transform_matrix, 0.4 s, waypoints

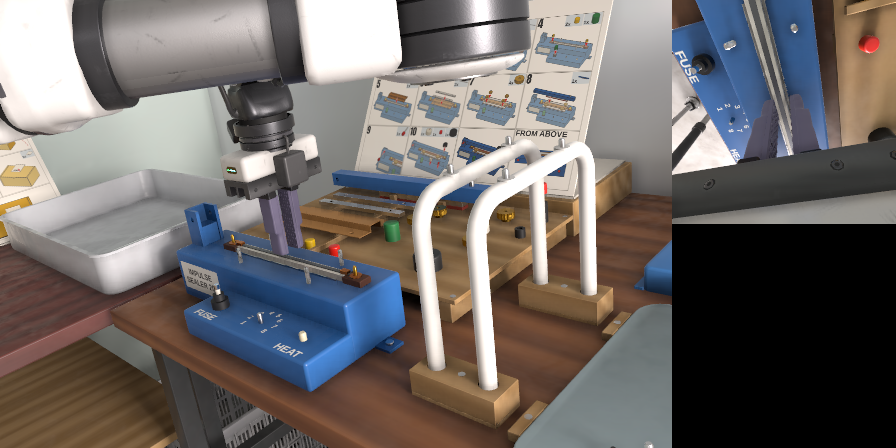R 612 40 65, 0 0 -100, 99 -13 0, 14. Base. Camera 113 -473 328, 71 62 -33, 60 -78 -15
matrix: 0.132 0.991 -0.003 0.612 0.991 -0.132 -0.001 0.040 -0.002 -0.002 -1.000 0.065; gripper: 0.014
base: 0.000 0.000 0.000

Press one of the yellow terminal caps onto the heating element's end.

matrix: 0.131 0.991 -0.004 0.706 0.991 -0.131 -0.001 0.098 -0.002 -0.004 -1.000 0.067; gripper: 0.037
